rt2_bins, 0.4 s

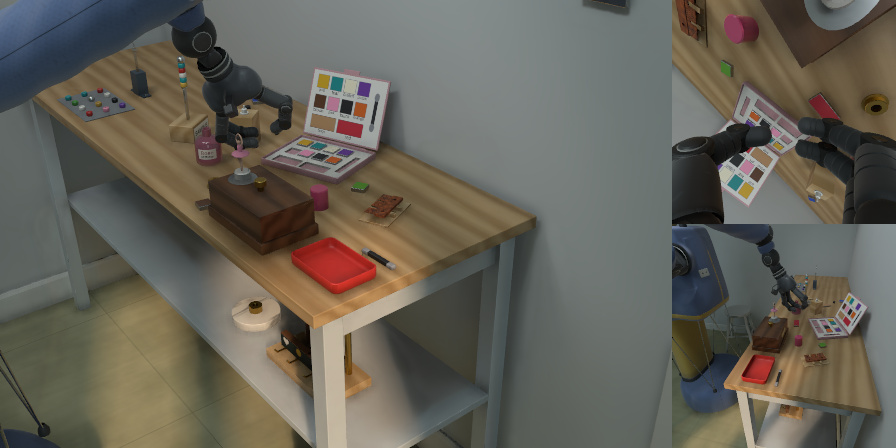R 727 -176 104, 51 5 -86, -70 61 -38, 29, tips 0 -26 159, 15 25 161, -15 25 160. Base. Camera 11 -1457 717, 49 72 -49, 82 -58 -3

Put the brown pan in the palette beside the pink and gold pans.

0 71 127 104 110 182 178 207 128 128 128 128 128 128 128 128 128 128 128 128
